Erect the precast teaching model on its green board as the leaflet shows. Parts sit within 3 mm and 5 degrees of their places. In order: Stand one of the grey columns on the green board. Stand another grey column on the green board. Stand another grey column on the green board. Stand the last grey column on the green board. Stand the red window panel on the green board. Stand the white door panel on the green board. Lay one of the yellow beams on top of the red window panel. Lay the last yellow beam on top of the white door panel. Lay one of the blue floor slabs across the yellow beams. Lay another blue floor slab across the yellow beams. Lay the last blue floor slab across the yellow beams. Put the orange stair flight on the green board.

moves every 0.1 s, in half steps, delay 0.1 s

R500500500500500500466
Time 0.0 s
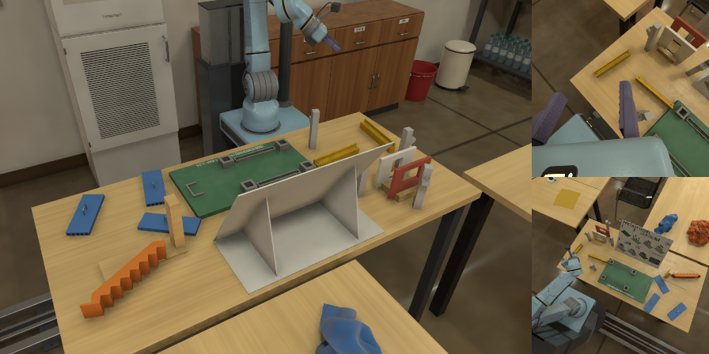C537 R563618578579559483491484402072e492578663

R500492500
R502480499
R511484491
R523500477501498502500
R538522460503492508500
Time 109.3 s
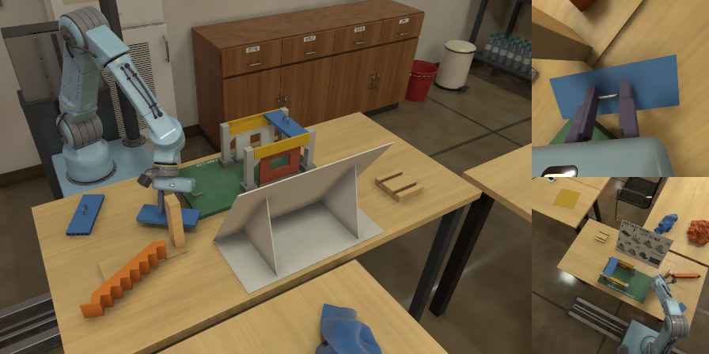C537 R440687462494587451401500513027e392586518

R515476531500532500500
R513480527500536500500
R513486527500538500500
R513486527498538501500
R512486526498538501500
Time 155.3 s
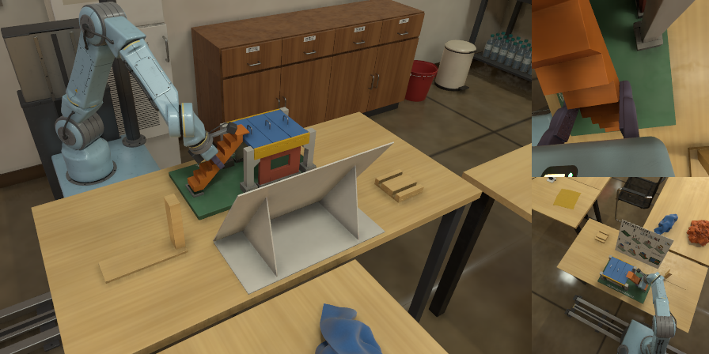C537 R476677500543587525551499414050e400586531

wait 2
R500502500
R500508500
R500512500
R498510501
R498510501
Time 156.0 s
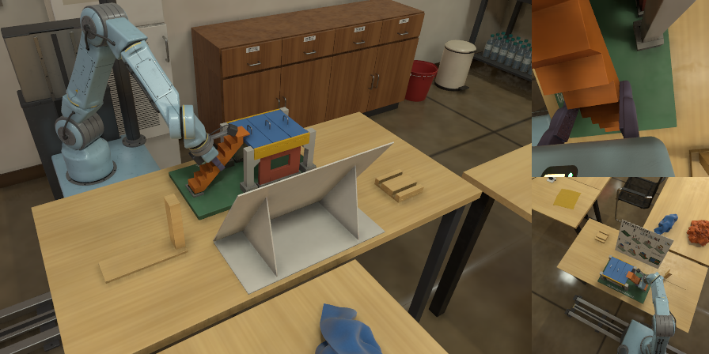C537 R476678500543587525551499414050e401587530

R500508500
R500506500
R500500500
hold
hold
R500502500500500500515
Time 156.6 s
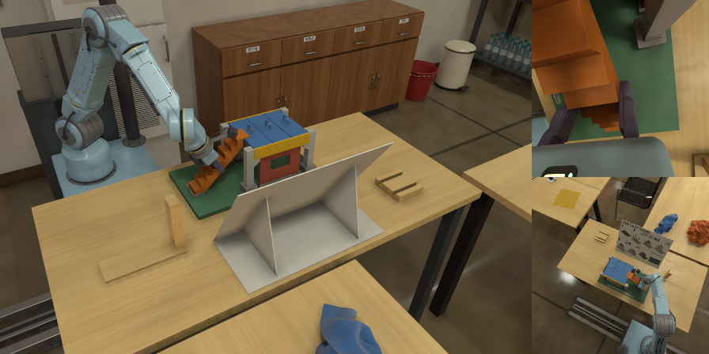C537 R476680500543586525551499414050e402587530

R500502500500500500511
hold
hold
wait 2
R501498497
R499494496
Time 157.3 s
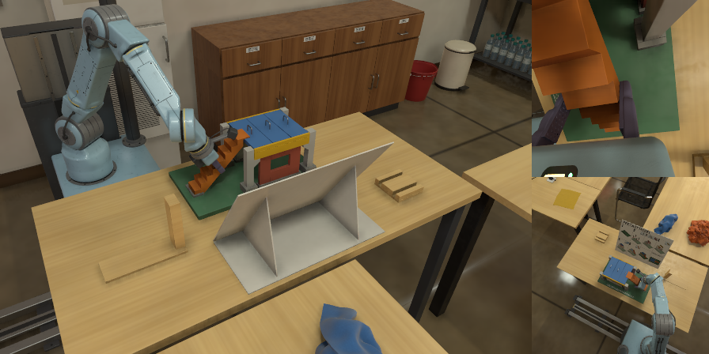C537 R476681500543586525551499414061e402588530

R493484493
R486472490
R481462489
R477454494
R473446510
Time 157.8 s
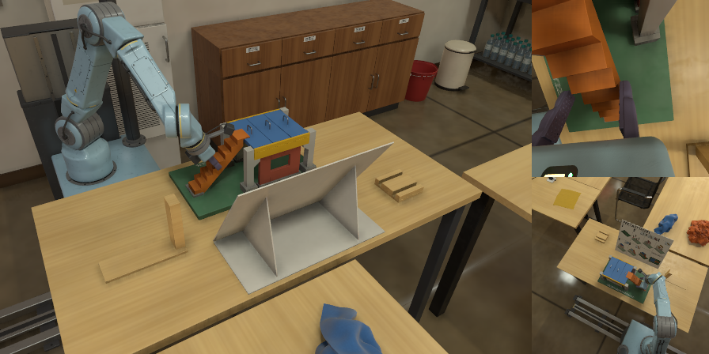C537 R473674498543586525551499414061e396585531

R472438526
R472436538
R472436545
R478450539
R486468526
